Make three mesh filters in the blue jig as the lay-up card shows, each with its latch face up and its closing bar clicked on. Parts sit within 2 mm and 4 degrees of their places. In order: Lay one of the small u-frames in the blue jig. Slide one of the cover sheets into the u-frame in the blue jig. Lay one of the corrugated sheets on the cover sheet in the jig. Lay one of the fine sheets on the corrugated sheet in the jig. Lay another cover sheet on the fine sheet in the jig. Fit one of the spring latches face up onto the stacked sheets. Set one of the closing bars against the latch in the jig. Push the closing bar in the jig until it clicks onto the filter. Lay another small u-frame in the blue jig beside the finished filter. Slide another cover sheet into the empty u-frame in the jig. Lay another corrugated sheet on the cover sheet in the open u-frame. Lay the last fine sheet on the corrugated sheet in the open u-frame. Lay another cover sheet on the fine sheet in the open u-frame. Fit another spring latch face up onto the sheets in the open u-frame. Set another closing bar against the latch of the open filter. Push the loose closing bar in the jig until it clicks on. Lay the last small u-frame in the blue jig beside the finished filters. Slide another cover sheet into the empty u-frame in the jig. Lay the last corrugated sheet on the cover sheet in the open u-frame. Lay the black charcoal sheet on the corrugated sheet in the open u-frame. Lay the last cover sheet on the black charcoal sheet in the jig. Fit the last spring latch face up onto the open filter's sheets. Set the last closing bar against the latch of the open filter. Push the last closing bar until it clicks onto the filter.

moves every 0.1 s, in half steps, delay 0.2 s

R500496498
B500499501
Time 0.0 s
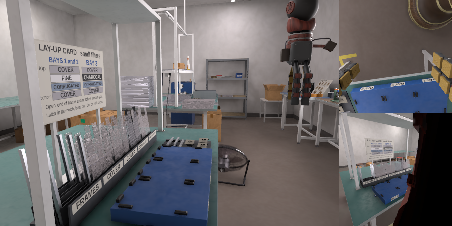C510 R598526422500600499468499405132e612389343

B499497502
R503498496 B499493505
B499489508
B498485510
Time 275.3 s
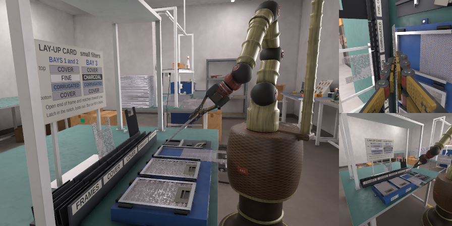C510 R532553493427564526563577487001e620433534

R599554474505496533500
R600560476505494535500
R600562478503494535500
R598562478503496535500
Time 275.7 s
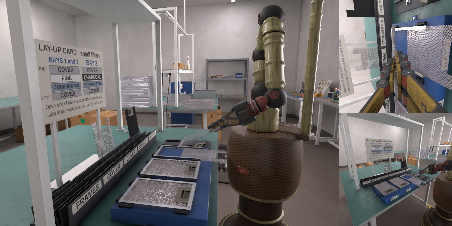C510 R553564486413542525541591493001e621445513

R584560482504498531500
R567558488504500527500
R548556493505504521500
R533554495503508519500
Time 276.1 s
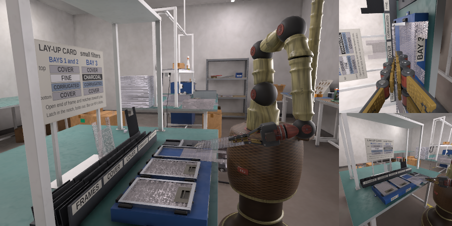C510 R573579480404515522515599497001e635466489

R523546497504510515500
R514536498503508510500
R508520501501504506500
hold
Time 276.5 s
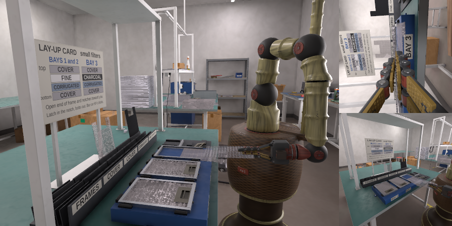C510 R579589478404503527503600499001e641483477

hold
hold
R493502503
R489506504
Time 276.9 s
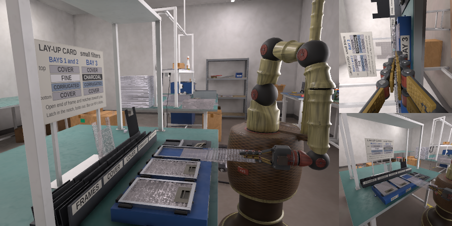C510 R579590479404502527501600499001e642485476

R485506506
R485502506
R485500506
R485498504
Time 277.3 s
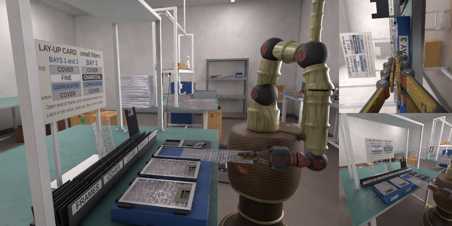C510 R577591479404502527501600499001e640486475

R486496500
R488496498
R488496500
R483498506500498500500
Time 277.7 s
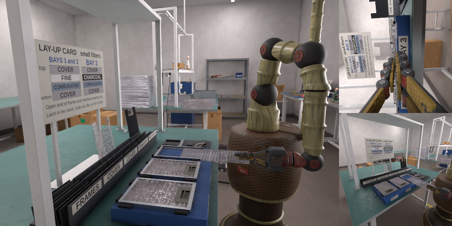C510 R574591479404502527502600499001e637486474

R478498515500494500500
R471498520500492500500
R462498523500492500500
R456500524500494502500
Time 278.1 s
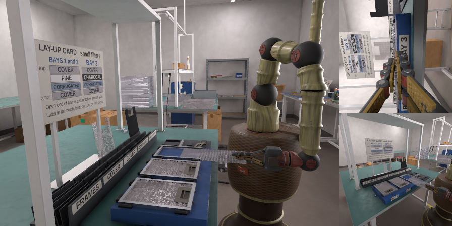C510 R569591481403502524502600500001e634486475

R452502521500494502500
R451502517
R456500514
R464498511500500500500
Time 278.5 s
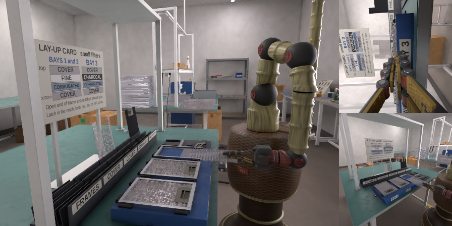C510 R560592485402501521501600500001e626487475

R475498508
R483498506
R492498503
R496498501500500500500
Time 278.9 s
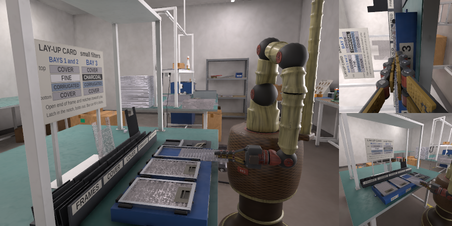C510 R553592487402500520500600500001e621487476

hold
hold
R506494503
R510492501
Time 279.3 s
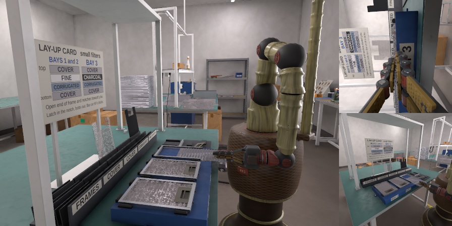C510 R552592487402500520500600500001e620488475

R510494501
R506496501500500500510
hold
hold
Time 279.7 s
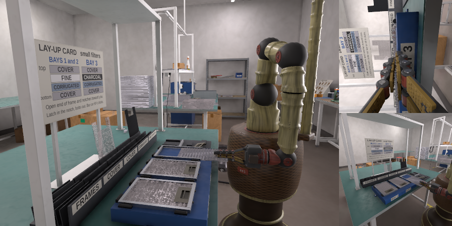C510 R554592486402500520500600500001e622487476

hold
hold
hold
hold
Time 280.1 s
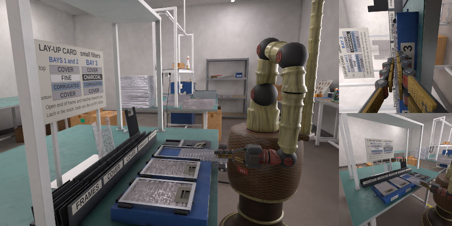C510 R554592486402500520500600500016e622487476

hold
R516498498
R537498495
R560496491
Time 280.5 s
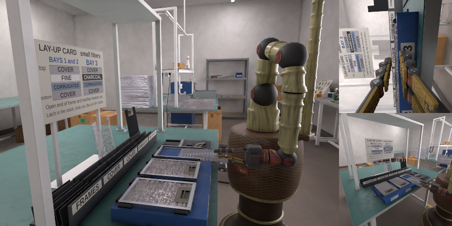C510 R555592486402500520500600500016e623487476

R570492488498500498500
R566466489497502490500
R550434493495502481500
R514408504494504471500
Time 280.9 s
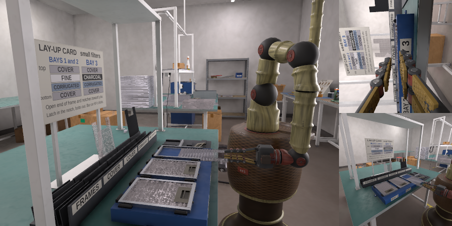C510 R568589483402503520503600500016e635482478

R479398517493504463503
R443410530494506461500
R419430543495506463504
R408448545497506465500
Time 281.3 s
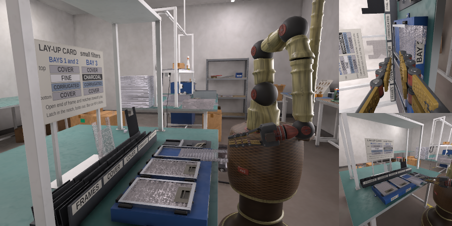C510 R563569487408532522532595494016e627451504

R413454544497506467500
R417456542496506469500
R419458543496504471500
R419460545496504471500
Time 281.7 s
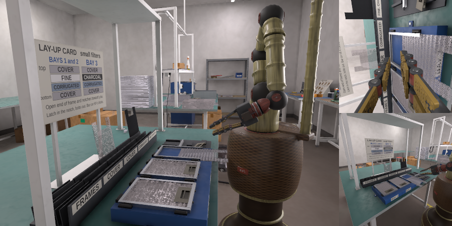C510 R547561494418552524552585490020e621436531

R416460546496504471503
R416458550494504471500
R415460554494502471500
R414460560494502471500
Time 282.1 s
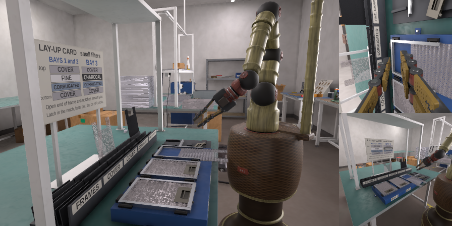C510 R530554504433570524569571486020e624429541

R414462564494502471500
R413462570492502471500
R414464574492500473500
R416466579492498473500
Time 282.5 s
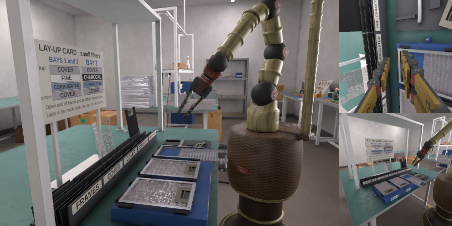C510 R512547517451585520583552482023e620422539

R417468585490498472500
R414468590490498470500
R412470592490498470500
R410476590490498472500
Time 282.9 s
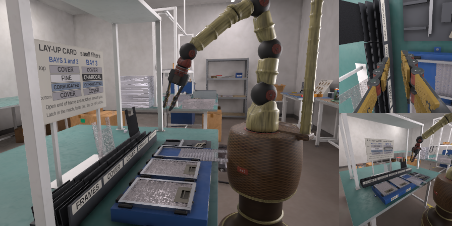C510 R492539537474596510594528479023e604421538

R407484585490498472500
R405492581490498470500
R404500573492498471500
R408506563496498475500
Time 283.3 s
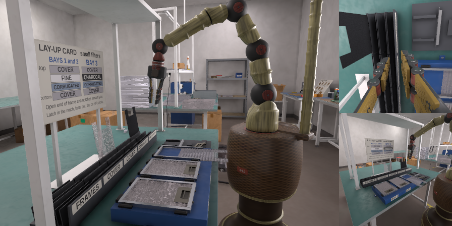C510 R472537555496600501598504479023e577429544

R420510551497500479500
R436508539498500484500
R455506528500500488500
R473504516501500492500
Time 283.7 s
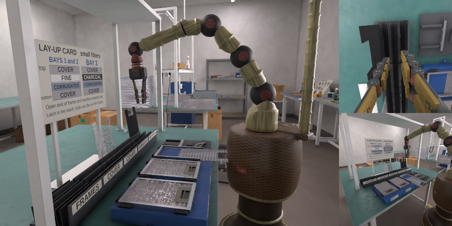C510 R455539566512599497597488479023e551445552

R491500505
hold
hold
hold
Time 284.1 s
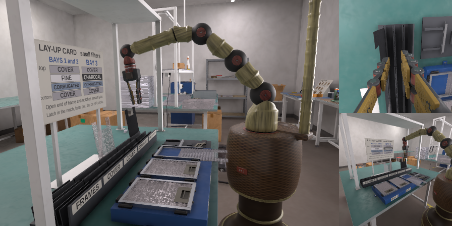C510 R453540567514599498597486479023e545450553

hold
hold
hold
R502496498
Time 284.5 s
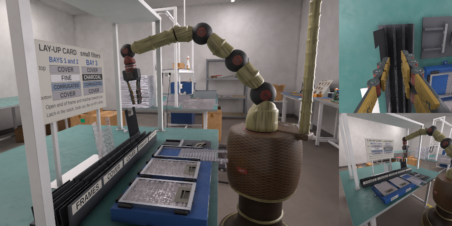C510 R452540567514599498597486479023e545450553

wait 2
R496510499
R486526498
R474546496
R466556495
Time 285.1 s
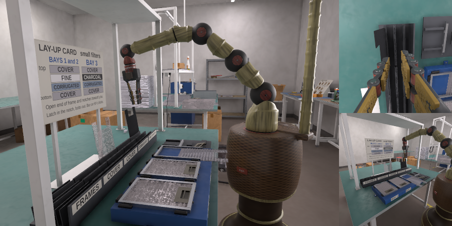C510 R451543567514599498597486479023e543452553

R474562496
R488560498498500502477
R500546498
R506530499500500502500
